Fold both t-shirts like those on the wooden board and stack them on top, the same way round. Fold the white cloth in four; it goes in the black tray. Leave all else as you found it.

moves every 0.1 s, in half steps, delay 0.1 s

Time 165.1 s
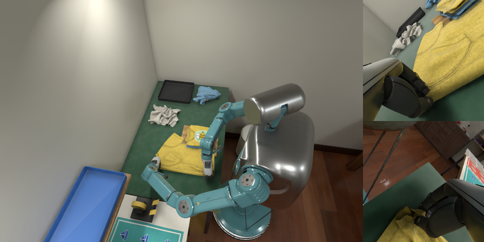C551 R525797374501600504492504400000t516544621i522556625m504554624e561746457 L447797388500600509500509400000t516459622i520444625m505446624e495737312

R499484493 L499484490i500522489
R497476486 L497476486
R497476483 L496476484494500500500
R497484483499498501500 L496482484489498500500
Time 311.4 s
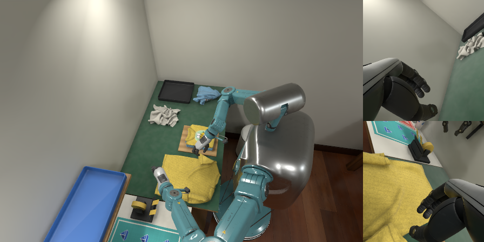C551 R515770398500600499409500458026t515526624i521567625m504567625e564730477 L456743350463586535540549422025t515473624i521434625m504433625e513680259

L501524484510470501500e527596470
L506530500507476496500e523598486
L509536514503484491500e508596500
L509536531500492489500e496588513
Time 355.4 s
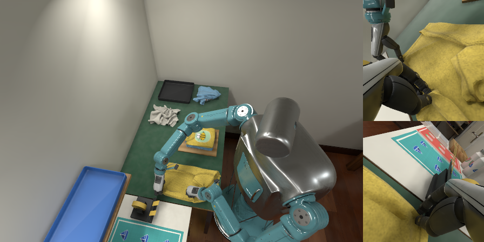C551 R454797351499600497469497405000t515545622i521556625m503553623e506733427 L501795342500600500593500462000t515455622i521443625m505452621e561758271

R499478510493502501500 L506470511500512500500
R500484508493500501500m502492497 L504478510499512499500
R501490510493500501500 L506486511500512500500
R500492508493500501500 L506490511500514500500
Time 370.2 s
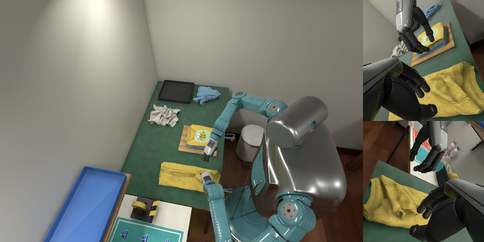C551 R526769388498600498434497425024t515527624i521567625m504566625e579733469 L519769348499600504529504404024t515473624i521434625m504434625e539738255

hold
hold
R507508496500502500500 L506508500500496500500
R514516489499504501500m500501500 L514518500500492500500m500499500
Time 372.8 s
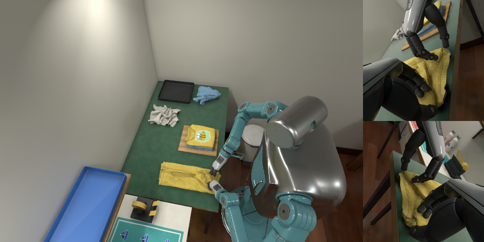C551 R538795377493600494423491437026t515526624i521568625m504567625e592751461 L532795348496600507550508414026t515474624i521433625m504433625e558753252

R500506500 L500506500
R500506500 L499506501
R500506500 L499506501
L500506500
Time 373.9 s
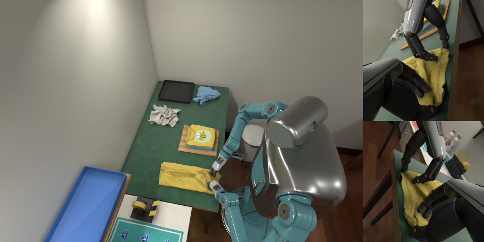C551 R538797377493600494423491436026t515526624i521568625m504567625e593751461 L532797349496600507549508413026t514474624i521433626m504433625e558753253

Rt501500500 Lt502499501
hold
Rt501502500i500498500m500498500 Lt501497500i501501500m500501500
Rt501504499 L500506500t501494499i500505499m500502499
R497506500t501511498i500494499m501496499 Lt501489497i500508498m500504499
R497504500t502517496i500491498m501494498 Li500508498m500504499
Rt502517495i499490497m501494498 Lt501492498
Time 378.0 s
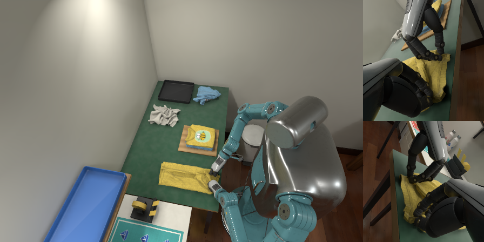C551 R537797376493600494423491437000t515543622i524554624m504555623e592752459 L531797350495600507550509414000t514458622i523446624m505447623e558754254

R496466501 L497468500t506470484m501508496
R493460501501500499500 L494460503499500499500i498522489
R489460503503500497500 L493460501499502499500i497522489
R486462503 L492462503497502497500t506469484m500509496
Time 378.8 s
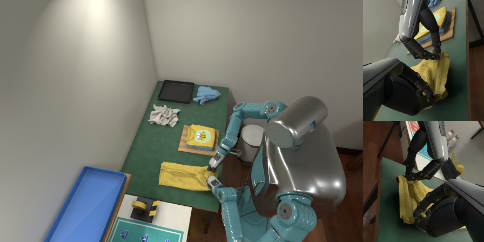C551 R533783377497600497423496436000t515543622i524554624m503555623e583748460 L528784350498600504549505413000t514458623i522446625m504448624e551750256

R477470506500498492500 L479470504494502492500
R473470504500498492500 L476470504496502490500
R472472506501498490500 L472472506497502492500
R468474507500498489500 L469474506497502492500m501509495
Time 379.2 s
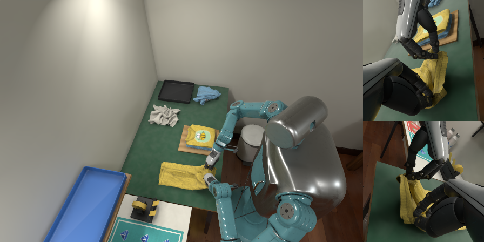C551 R529777378503600497424500435000t515543622i524554624m503555623e577744459 L524777351504600501548499412000t513458623i521446625m504448624e544747259

R468476507500498489500 L466476509496502490500
R468476507500498492500 L466476509497502492500
R468480507501498493500 L465480507496500493500
R472484506500498494500 L470484507497500494500
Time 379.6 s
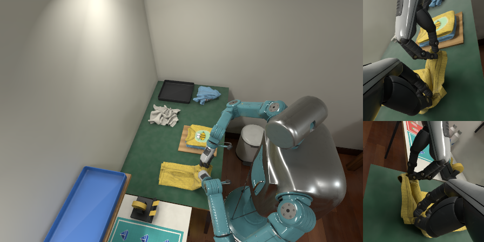C551 R522772380511599498425506434000t515543622i524554624m503555623e571740458 L518772352511599499546494412000t513458623i521446625m504448624e538744263

R477488506499500496500 L476488504499500496500
R486492503500500497500 L486492503
hold
hold
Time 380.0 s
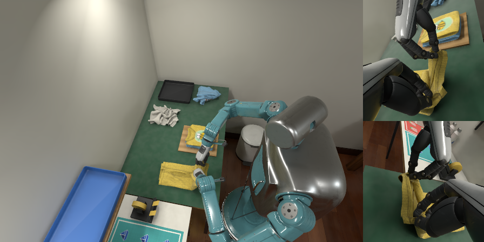C551 R518769381514599498426509434000t515543622i524554624m503555623e567738457 L513769353514599497546491412000t513458623i521446625m505448624e535741266

hold
hold
L500502500499502499500
hold
L500500500500500500500 B505500500
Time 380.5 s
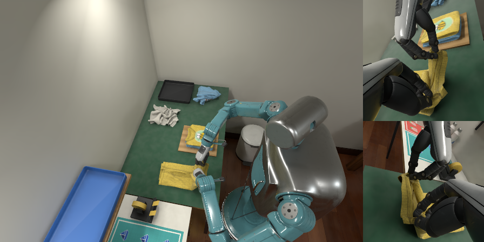C551 R518769380514599498426509434000t515543622i524554624m503555623e567738457 L513769353514599497546491411000t513458623i521446625m505448624e534741267

B517500499
B532500498
B544500497
B548500497
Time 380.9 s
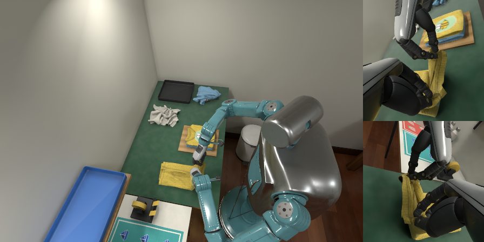C551 R511769382514599498426509434000t515543622i524554624m503555623e560738458 L506769355514599497545491411000t513458623i521446625m505448624e527741268

R499500501 B543500498
B529500499
B512500499
hold
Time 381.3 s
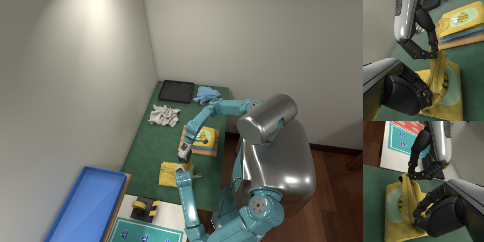C551 R492769386514599498425509434000t515543622i524554624m503555623e543738462 L487770359515599497545491411000t513458623i521446625m505448624e509741272

hold
hold
hold
hold
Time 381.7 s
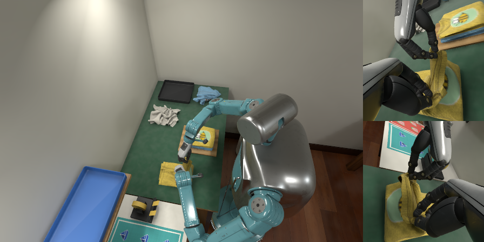C551 R493769386514599498425509434000t515543622i524554624m503555623e543738462 L488769359514599497545491411000t513458623i521446625m505448624e509741272

hold
hold
R489502503499500496500 L489502503499500496500
R479504504499500493500 L479504504499500493500
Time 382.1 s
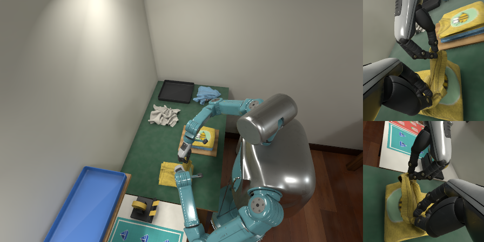C551 R493769386514599498425509434000t515543622i524554624m503555623e543738462 L488769359514599497545491411000t513458623i521446625m505448624e509741272

R466508506497500489500 L466506506497500489500
R458510509497500486500 L459508507497500486500
R453510510497500483500 L455510509497498483500
R455510509497498483500 L453510510497498483500
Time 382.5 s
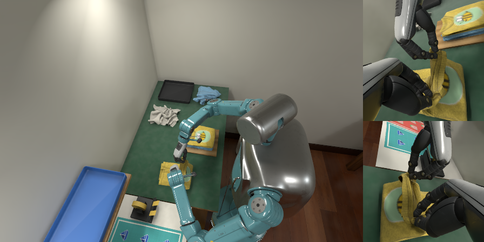C551 R487770387522598496426514434000t515543622i524554624m503555623e540737459 L482770360522597495544486411000t513458623i521446625m505448624e506740276

R453510507496498484500 L453510507497500483500
R453512510496500484500 L455510509497500486500
R456510510497500486500 L458510509499498487500
R462508507499500487500 L462508507499498487500
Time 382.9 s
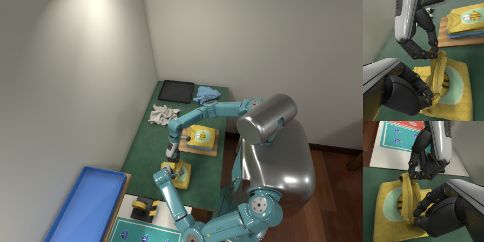C551 R478772389534594494429521433000t515543622i524554624m503555623e533735453 L473772361534594493542479412000t513458623i521446625m505448624e502738283

R470506504499500490500 L470506504499500490500
R480506503499500493500 L480504503497500494500
L490502501
R499500501
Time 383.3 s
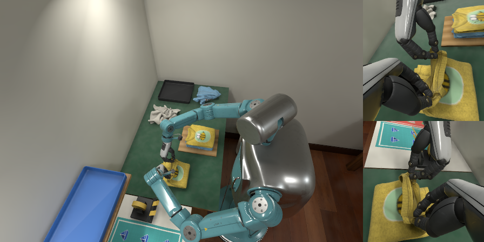C551 R472774390541591492431526432000t515543622i524554624m503555623e528733447 L466774363541591492540474412000t513458623i521446625m505448624e499735290

R499500501 L500500500
hold
R500500500
hold
hold
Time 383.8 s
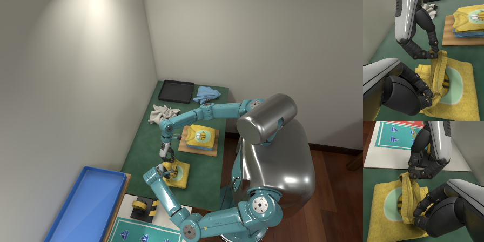C551 R471774390542591492431526432000t515543622i524554624m503555623e528733447 L466774363541591492541474412000t513458623i521446625m505448624e499735290

hold
R500506500 L500506500
R499522501e500534492 L499522501500500497500e503532508
R500540500e500564489 L499540501e503558511
R499550499e499576490 L499550501e501572510
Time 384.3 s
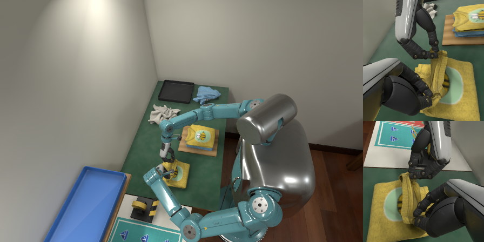C551 R471775390541591492431526432000t515543622i524554624m503555623e528735447 L466775363541591492541474412000t513458623i521446625m505448624e500737291

R497546500e497570492 L499546499e500568506
R500538500e497564494 L501538499e499562504
R500524500e496550496 L501524501e497548503
R500506500e499526496 L501508501e499524504
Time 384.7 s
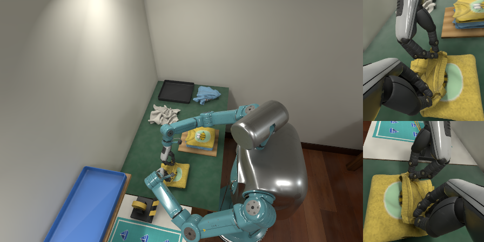C551 R471786390542591492431526433000t515543622i524554624m503554623e528750445 L466785363542590492540474412000t513458623i521446625m505448624e500751292

L500498500
hold
hold
hold
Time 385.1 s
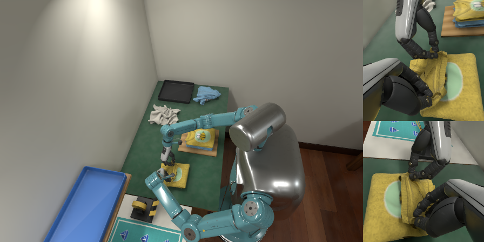C551 R471786390541591492431526433000t515543622i524554624m503554623e528754444 L466786363542591492541474412000t513458623i521446625m505448624e499754293

hold
R486506503499500493500 L486506503499500493500
R470512504497500483500 L472512506497500486500
R462514507496500479500 L462514507497500480500
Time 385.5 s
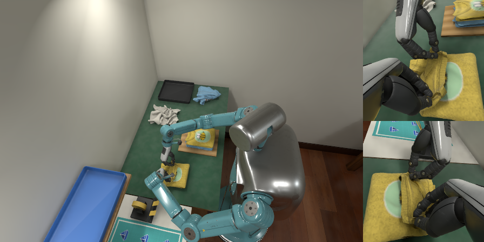C551 R470787390543590492431527432000t515543622i524554624m503554623e527753443 L465787363543590492540473412000t513458623i521446625m505448624e499754294

R465514507496500479500 L463512506496500479500
R465512507497502480500 L465512507496500482500
R466512506498502482500 L468512507497500483500
R479508504500500489500 L479508504497500489500
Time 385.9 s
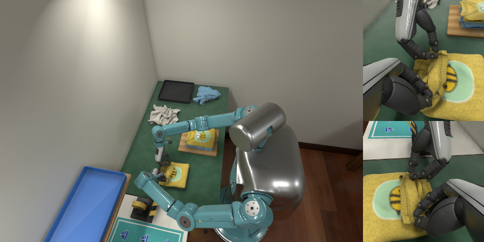C551 R463789392557582489436535432000t515543622i524554624m503554623e518745434 L458789364556582490535465413000t513458623i521446625m505448624e494746305

hold
R500502503
hold
hold
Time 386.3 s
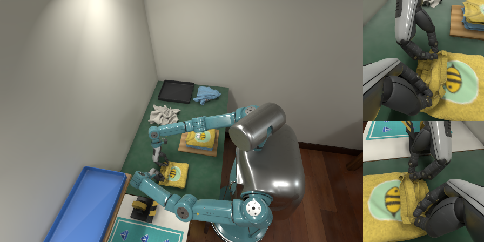C551 R461790392561579489438538431000t515543622i524554624m503554623e514740429 L456790365560579489533462413000t513458623i521446625m505448624e493740311

hold
hold
R499506501 L499506499
R497510503 L496512499
R496512501 L496514499
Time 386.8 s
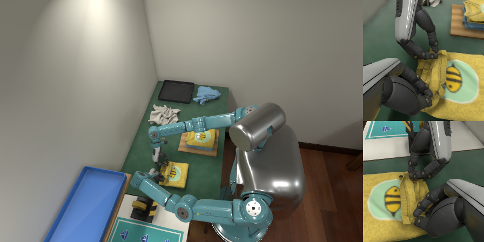C551 R460790392561579489438538432000t515543622i524554624m503554623e514740429 L455790365560579489533462414000t513458623i521446625m505448624e493741311

R496512501499500501500 L496512499
L496508499
hold
hold
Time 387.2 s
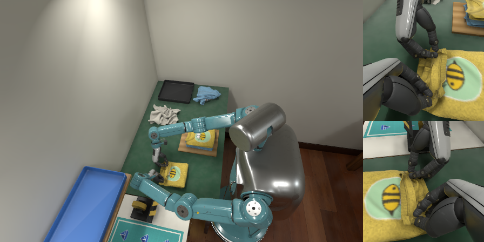C551 R460792393560579488438537431000t515543622i524554624m503554623e514740428 L455793364560579489533462414000t513458623i521446625m505448624e493740313

hold
hold
Rt504526486i495484492m501492497 Lt506472486i498521490m500508496
R497500500t502513494i496492496m501497499 Lt504485494i499511495m500502498
Rt502497500i499501500m501503501 Lt502502500i499499499m500495500
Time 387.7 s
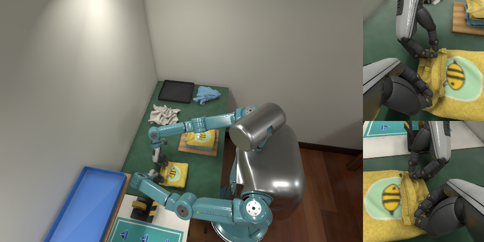C551 R460793393560579488438537431000t512543622i519555624m503555624e514740428 L454793364560579489533462414000t513458623i522446625m504448624e493739313

Rt504492502i502504501m501504501 Lt502508501i499495500m500493501
Rt503491502i501505501 L499500501t502509501i500495500m500493501
Rt502492502i501504501m500503501 Lt502508501i500495500m500495501
Rt500492501i501506501m500506501 L499500501t500506501i500493501m500494501
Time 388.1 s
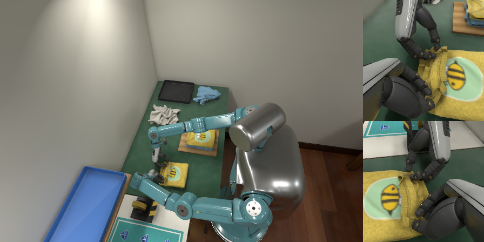C551 R459792393560579488438537431009t515535624i521559625m504559625e514739427 L454793365560579489533462414009t515465624i521441625m504441625e493739313

R499500501t500495500m500505500 L497500500t500505500i500494500m500495500
R493498501t499496500i500505500m500505500 L494498500t500505500i500495500m500495500
R490498501t500496500i499504500m500504500 L490498501t500505500i500496500m500496500
R484498502 L486498503
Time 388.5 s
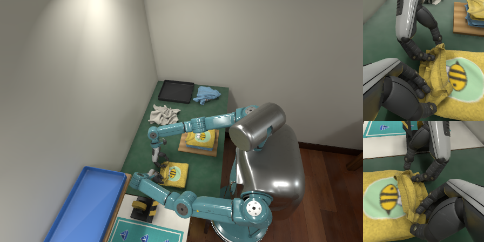C551 R459792393560579488438537431021t515529624i522565625m504565625e513738426 L453792365560579489533462414021t515471624i521435625m504435625e492738314

R484496502t500498500e471426435 L484496504e498430562
R493494501i500501500e476424434 L492496500e502428561
hold
hold
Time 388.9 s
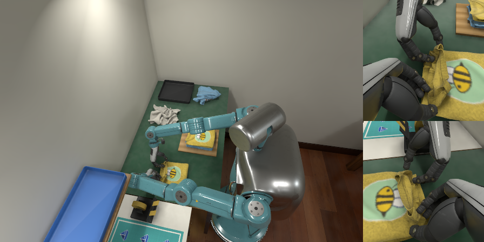C551 R457791393560579488438537431025t515527624i521567625m504567626e509726416 L451792365560579489533462414026t515474624i521433625m504433626e492726324

hold
hold
L500498500
hold
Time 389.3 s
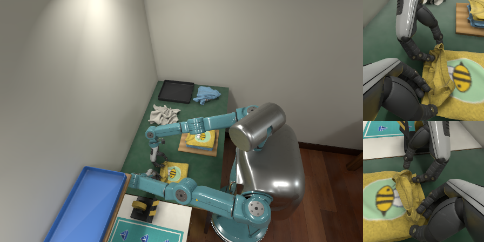C551 R457791393560579488438537431025t515527624i521567625m504567626e508725415 L451792365560579489533462414026t515474624i521433625m504433626e492725325

hold
hold
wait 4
L494498500500498503500
L486498497503498506500
